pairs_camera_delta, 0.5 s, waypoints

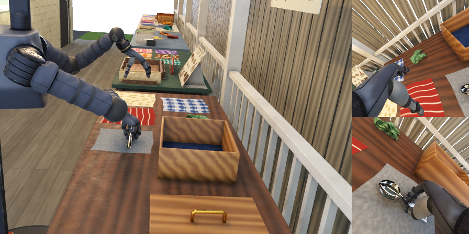R -210 94 1693, -7 94 33, 100 6 3, 9, tips 15 33 124, 23 56 125, 7 59 125, -10 42 57, -22 42 52. L -195 -210 1828, -8 94 33, -95 3 -32, 96, tips 15 12 123, 21 -106 124, 4 -106 125, -13 -107 122, -28 -104 102. Base. Camera 686, 8 -94 -33

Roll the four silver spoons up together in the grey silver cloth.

R: position x=-1 y=+2 z=-3 rotation rx=-0.1 ry=+0.8 rz=+0.3 grip=-9 thumb thumb_x=+0 thumb_y=+6 thumb_z=-2 index index_x=+0 index_y=-3 index_z=-1 middle middle_x=-1 middle_y=-3 middle_z=-2 ring ring_x=+0 ring_y=+0 ring_z=+0 little little_x=+0 little_y=+0 little_z=+0 | L: position x=+0 y=+0 z=+0 | base forward=+0 left=+0 turn_left=+0.0
